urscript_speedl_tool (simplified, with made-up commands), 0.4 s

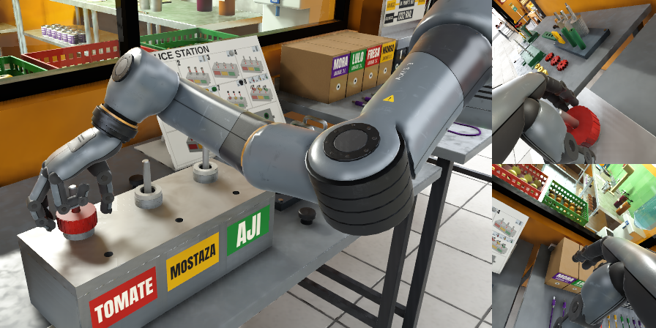R 348 76 1351, 0 100 -1, -49 1 87, 96, tips 17 -13 122, 29 106 123, 6 107 125, -18 107 121. L -241 384 633, -2 100 1, 87 1 49, 66, tips 17 -5 124, 27 -88 125, 6 -88 124, -13 -40 66. Base. Camera 543, 1 43 90, 100 -3 0

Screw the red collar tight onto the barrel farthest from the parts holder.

right: speedl(in_tool([0.000, 0.000, 0.000, 0.00, 0.00, 0.00]), a=5)
right: rq_move(0)
right: set_thumb([0.000, 0.000, 0.000])
right: set_index([0.000, 0.000, 0.000])
right: set_middle([0.000, 0.000, 0.000])
right: set_ring([0.000, 0.000, 0.000])
left: speedl(in_tool([0.005, 0.003, -0.001, 0.00, -0.02, -1.75]), a=5)
left: rq_move(79)
left: set_thumb([0.000, 0.000, 0.000])
left: set_index([0.000, 0.000, 0.000])
left: set_middle([0.000, 0.000, 0.000])
left: set_ring([0.000, 0.000, 0.000])
set_base([0.000, 0.000, 0.000])
